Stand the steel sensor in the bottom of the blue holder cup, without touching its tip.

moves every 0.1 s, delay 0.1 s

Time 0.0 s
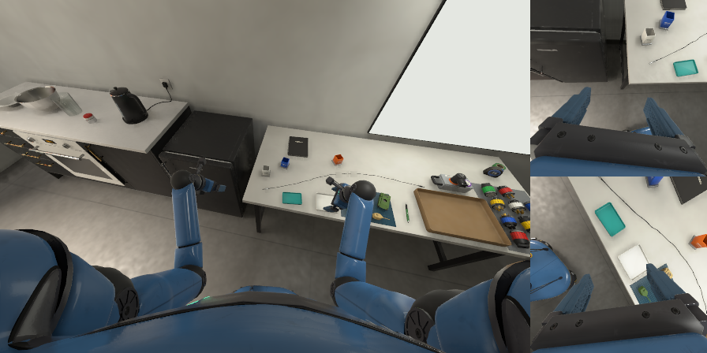C553 R571682354488592538548472583094e555653259 L435675371521584550591502459094e438653268

hold
B501499502
B505495507
B510490514
B514486520
B518482526
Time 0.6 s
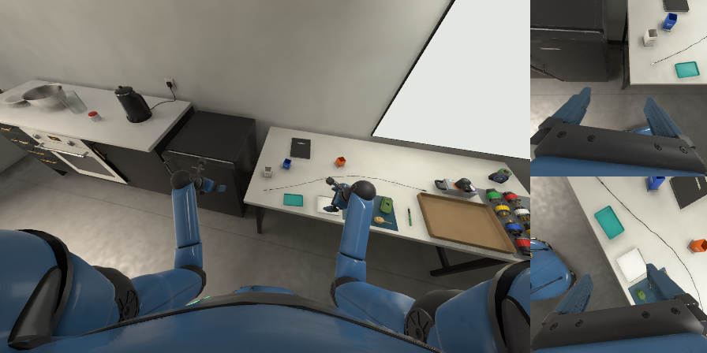C553 R571681355488592538548472583094e555653259 L436675372521584550591502459094e438653269

B523477532
B527474538
B530472542
B533469545
B535467549
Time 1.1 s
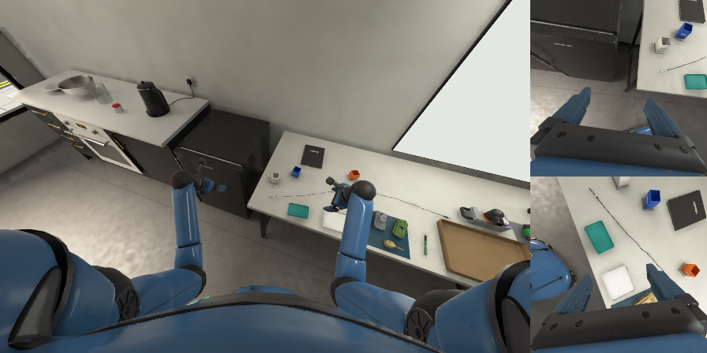C553 R571682354488592538548472583094e553653257 L435675371521584550591502459094e436653268

B536466551
B537466552
B537465552
B537465551
L499500500 B536466550
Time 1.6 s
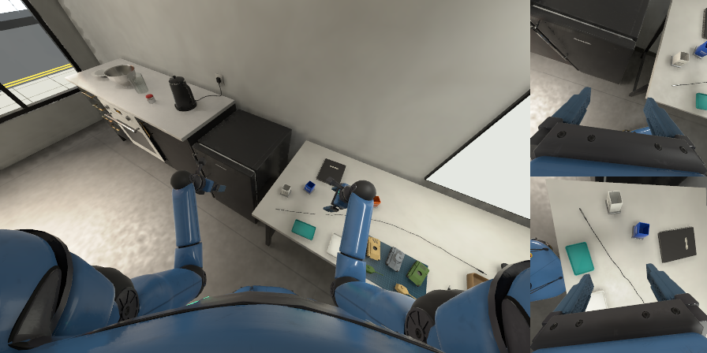C553 R571682354488592538548472583094e553653257 L435675371521584550591502459094e436653267

B534469548
B531471544
B528473539
B524476535
B520480530
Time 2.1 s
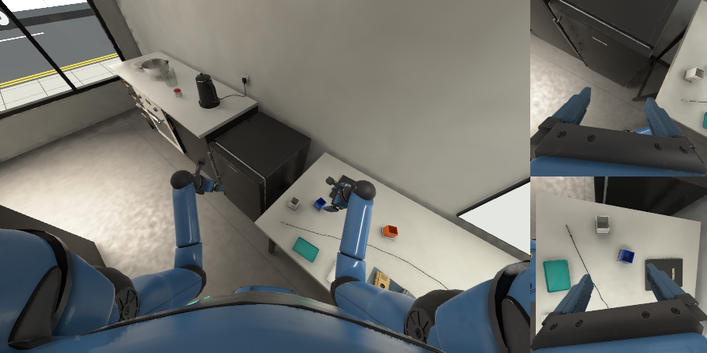C553 R571682354488592538548472583094e554653257 L435675371521584550591502459094e436653267

B516484524
B512488517
B507493510
hold
hold
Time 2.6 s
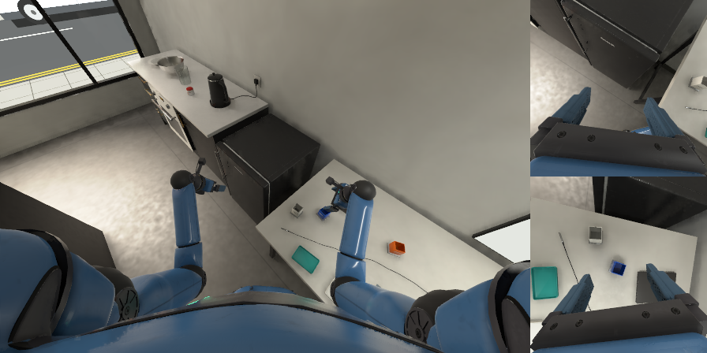C553 R571682354488592538548472583094e554653259 L435675371521584550591502459094e437653267

R498499498
R496504496500500502500
R493511494500500504460
R487520491501501507460
R482526487501502510460
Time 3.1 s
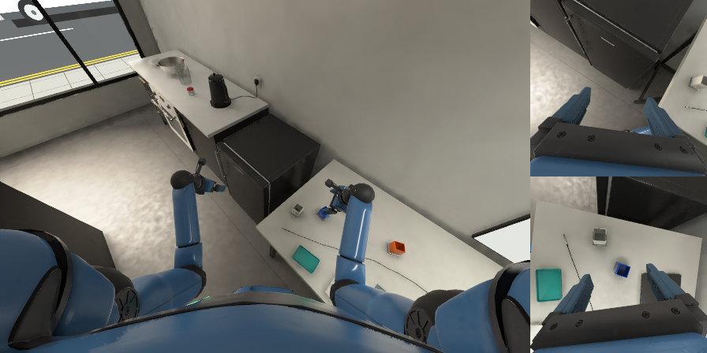C553 R569685352484591538549474583094e554654258 L435675371521584550591502459094e438653268

R477531482501502512460
R473535480502501513460
R472536479502501513470
R473536480501502514500
R474536481501502514500
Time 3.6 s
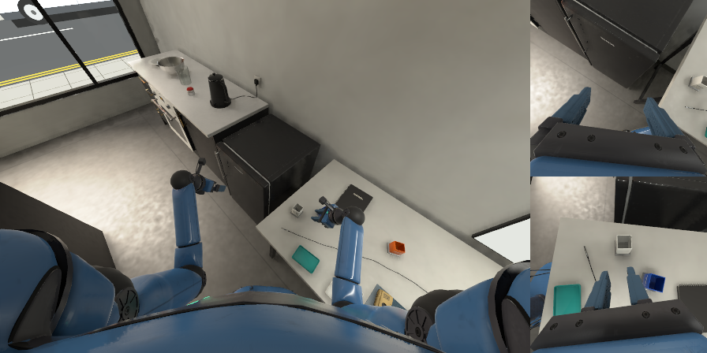C553 R555704343464584541557485581030e550655244 L435675371521584550591502459094e438653268

R474537483501501513500
R473538486502501511500
R473538490502501510500
R476535494501501508500
R480531497500501507500
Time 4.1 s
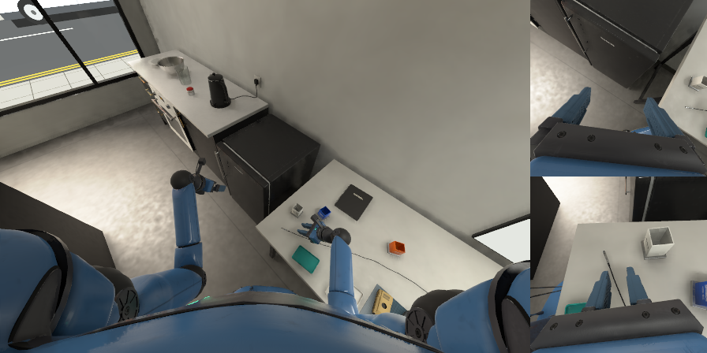C553 R540725335448573544561496579030e548655237 L435675371521584550591502459094e438653268

R485522499500501505500
R490514499
R495507499500500501500
hold
hold
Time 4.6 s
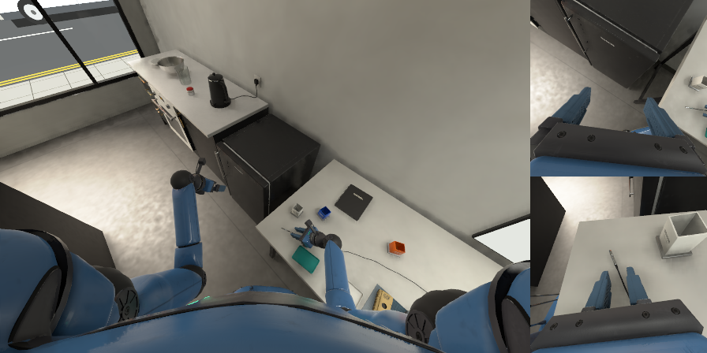C553 R534735334443569545562500578030e549655240 L435675371521584550591502459094e438653268

hold
hold
R500501500
R499503501
R498503502
R498503502
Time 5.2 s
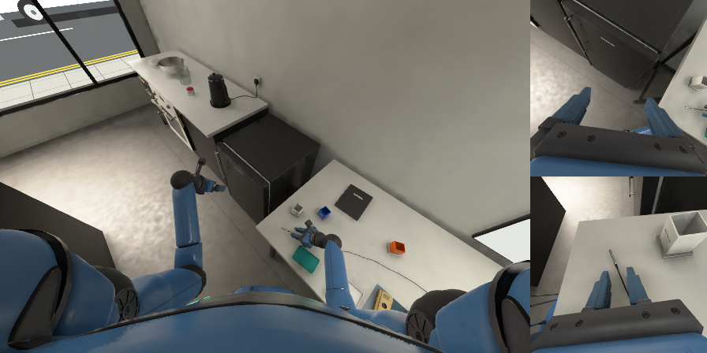C553 R534735335443569545562500578030e549655241 L435675371521584550591502459094e438653268

R498504502
R498504502
R499503501
R499504500
R500504501
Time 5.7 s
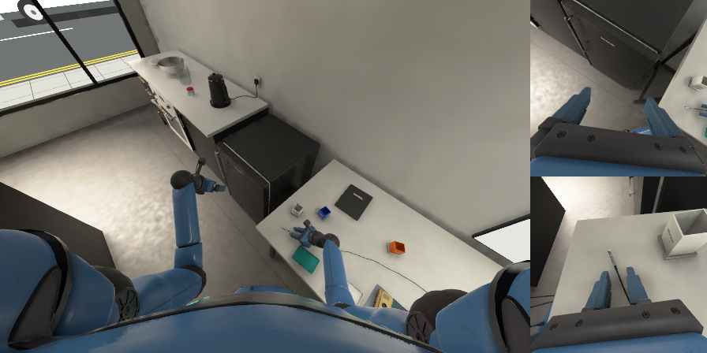C553 R533737336443569545562500578030e549655243 L435675371521584550591502459094e438653268

R500504500
R500503500
R500500500
hold
hold
hold
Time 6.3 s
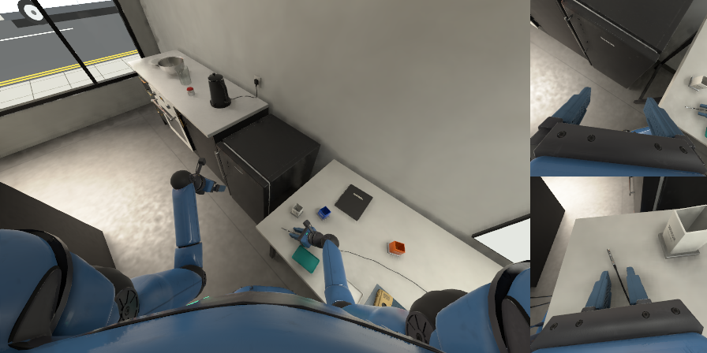C553 R532739336443569545562500578030e550655244 L435675371521584550591502459094e438653268

hold
hold
R500500500500500500470
hold
hold
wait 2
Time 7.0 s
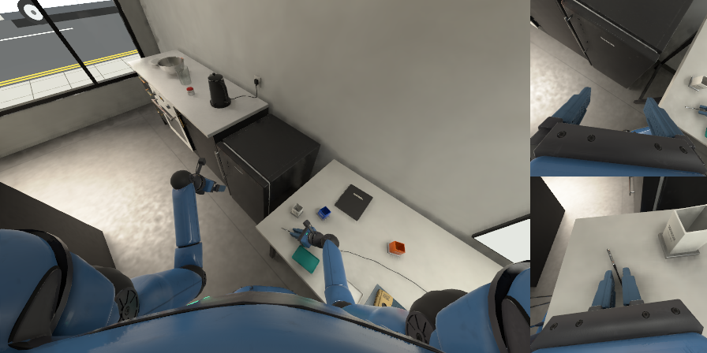C553 R532739336443569545562500578010e550655244 L435675371521584550591502459094e438653268

hold
hold
R500496501
R500491501
R499483500
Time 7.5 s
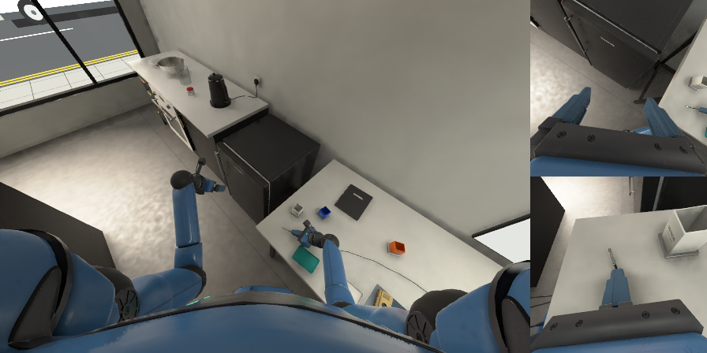C553 R532738336444569545562500578000e550655244 L435675371521584550591502459094e438653268

R499475499
R501467499
R502460501
R506459504501502500500
R512460508500505500500
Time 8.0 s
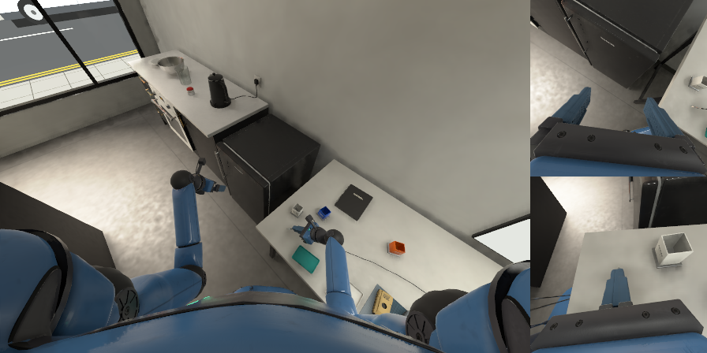C553 R533723336444569545562500578000e548655237 L435675371521584550591502459094e438653268

R516464511500507501500
R515470510500506501500
R512478508500505500500
R508485506500503500500
R505491503500502500500
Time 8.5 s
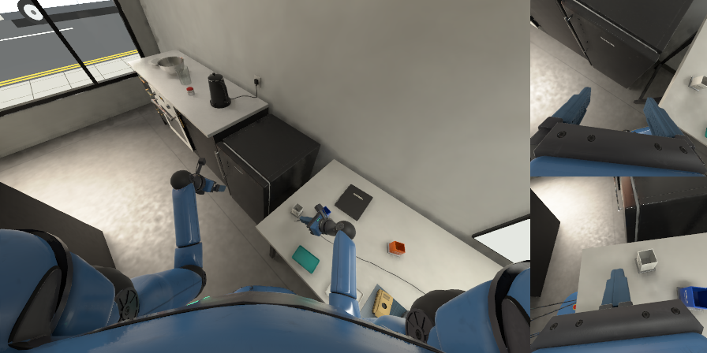C553 R540705341449569551570500571000e547655235 L435675371521584550591502459094e438653268

hold
hold
hold
hold
R504498502500502501500
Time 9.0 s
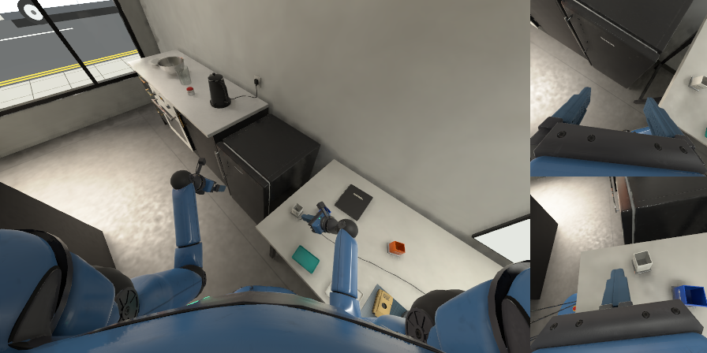C553 R541702341450569552571500570000e547655235 L435675371521584550591502459094e438653268

R508497505500504501500
R512495508499505502500
R516493511499507503500
R520493513498510504500
R523494513497512505500
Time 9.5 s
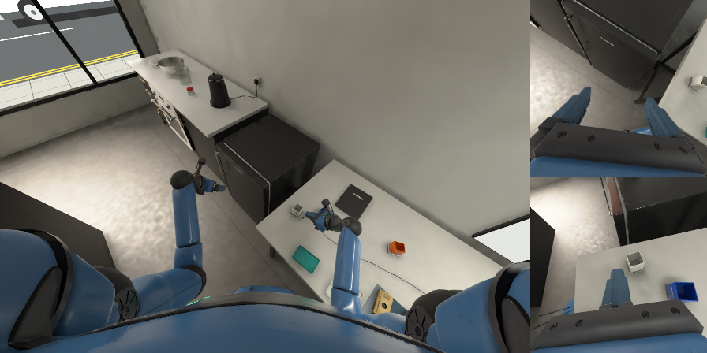C553 R547700345452568555577503564000e548655238 L435675371521584550591502459094e438653268

R525494513497513506500
R525496513496514507500
R524498512495514507500
R523499510495514508500
R523500510496514509500
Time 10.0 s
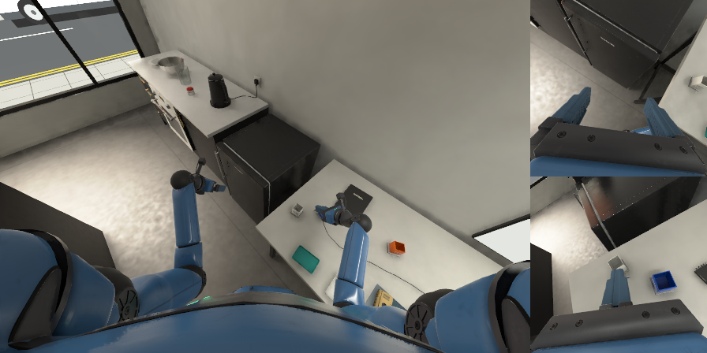C553 R560698352458567561589517542000e550655244 L435675371521584550591502459094e438653268

R522501509496513509500
R521502507495513509500
R520503506495513509500
R517504506495512509500
R515504505496510508500
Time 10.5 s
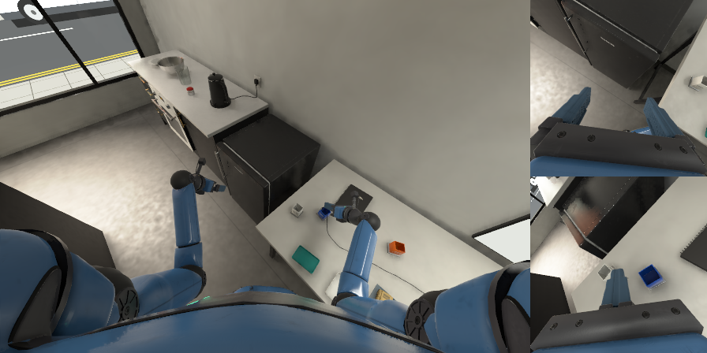C553 R572699356462565566592536516000e554655249 L435675371521584550591502459094e438653268

R512503503497508506500
R510502502497507505500
R507502502498505504500
R505502501499503503500
R503500500499502501500
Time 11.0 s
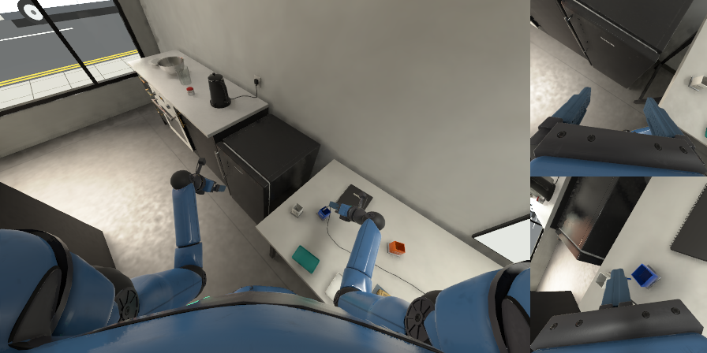C553 R579701358464565567588548500000e556654252 L435675371521584550591502459094e438653268

R501500500
hold
hold
R500499500
hold
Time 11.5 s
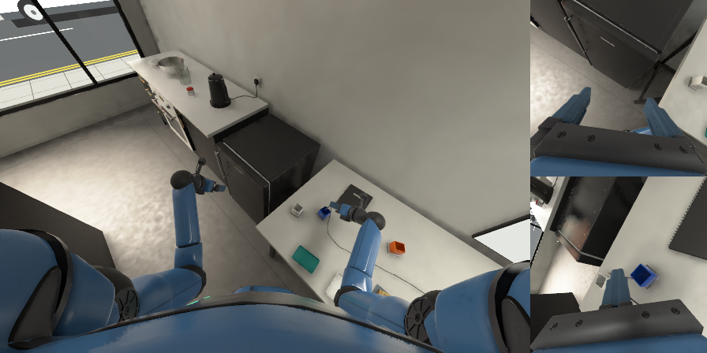C553 R579701359465565567587549498000e556654253 L435675371521584550591502459094e438653268

hold
hold
hold
hold
hold
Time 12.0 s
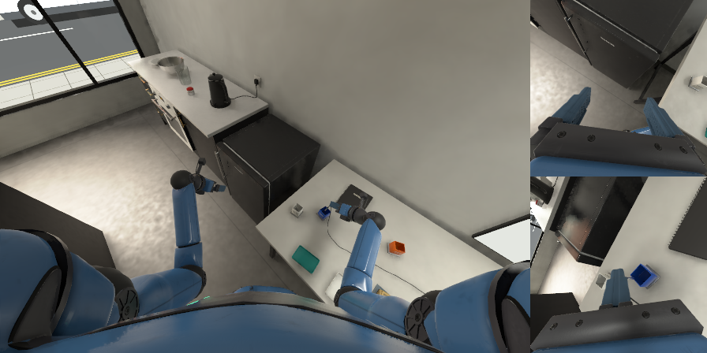C553 R579701359465565567587549498000e556654253 L435675371521584550591502459094e438653268

hold
hold
hold
hold
hold
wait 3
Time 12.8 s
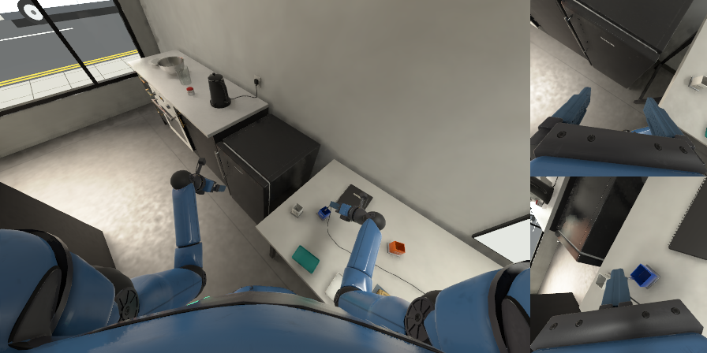C553 R579701359465565567587549498000e556654253 L435675371521584550591502459094e438653268

hold
hold
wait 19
R502503501
R504507502
R506511503
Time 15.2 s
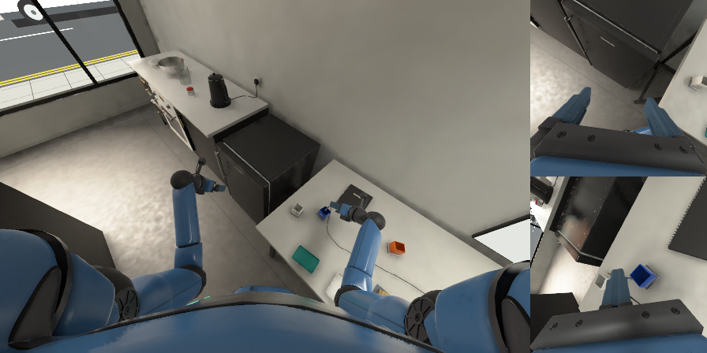C553 R580702359465565567587549498000e557654253 L435675371521584550591502459094e438653268

R507514503
R505517501
R502518500
R500518499
R500518499
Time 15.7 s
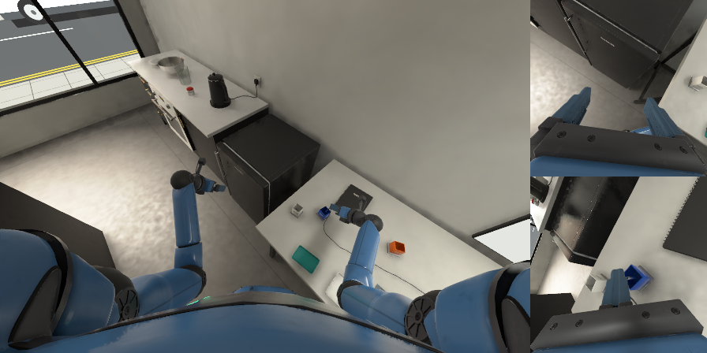C553 R582711360465565567587549498000e559654256 L435675371521584550591502459094e438653268

R500516499
R500514499
R500512499
R501508500
R500504500
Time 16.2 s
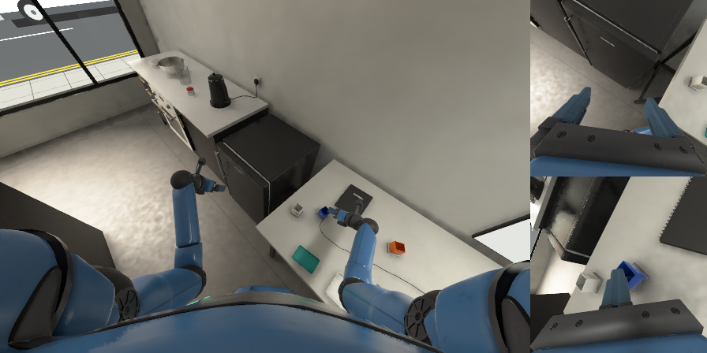C553 R582719360465565567587549498000e560653258 L435675371521584550591502459094e438653268

hold
hold
hold
R500499500500500500518
hold
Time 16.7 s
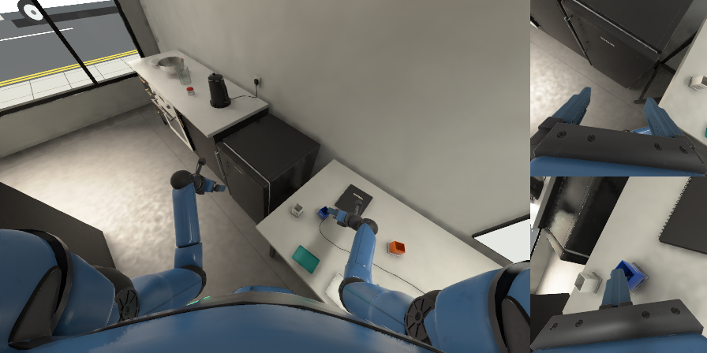C553 R582720360465565567587549498000e561653258 L435675371521584550591502459094e438653268

hold
hold
hold
R500500499
R500499499
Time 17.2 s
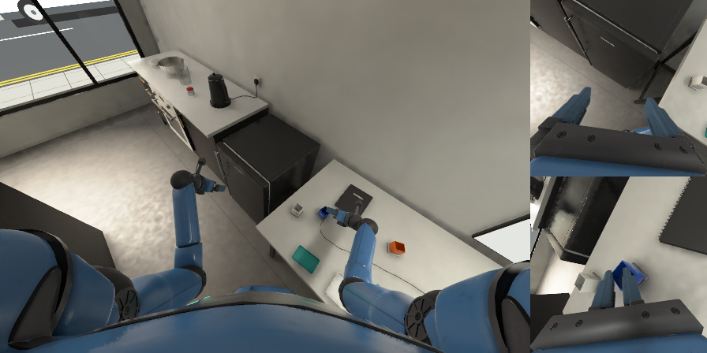C553 R582720360465565567587549498018e561653258 L435675371521584550591502459094e438653268

R501494498
R503487495
R505479491
R507472487500500500540
R509466481500500500540
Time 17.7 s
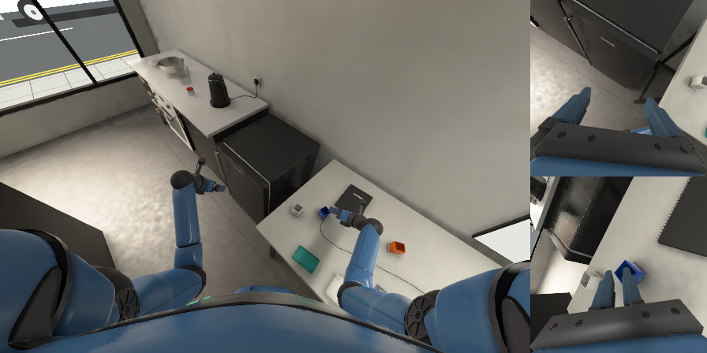C553 R584712356465565567587549498018e559654255 L435675371521584550591502459094e438653268

R512463478501500501540
R512466479500500501540
R509472482500500500540
R507479487500499500540
R505487491500499500536
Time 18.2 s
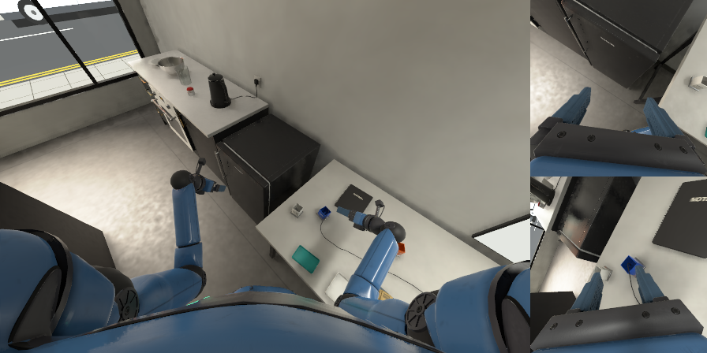C553 R589695346465565568587549498058e555655248 L435675371521584550591502459094e438653268

R503493496
hold
hold
hold
hold
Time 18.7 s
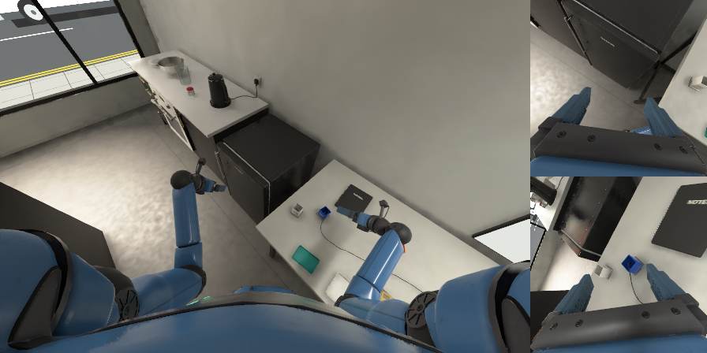C553 R591692344465565567587549499094e555655248 L435675371521584550591502459094e438653268

hold
hold
hold
hold
hold
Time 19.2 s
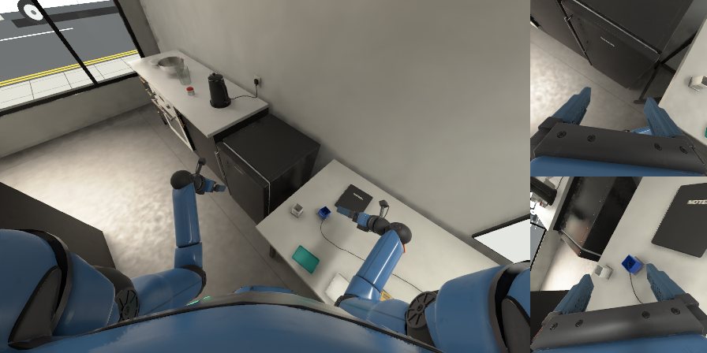C553 R591692344465565567587549499094e555655248 L435675371521584550591502459094e438653268

hold
hold
hold
hold
hold
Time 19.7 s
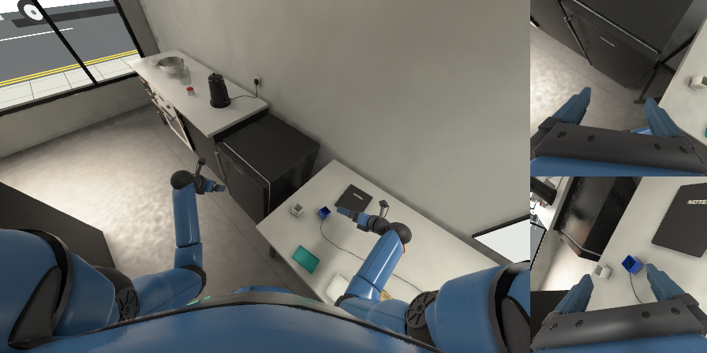C553 R591692344465565567587549499094e555655248 L435675371521584550591502459094e438653268

done
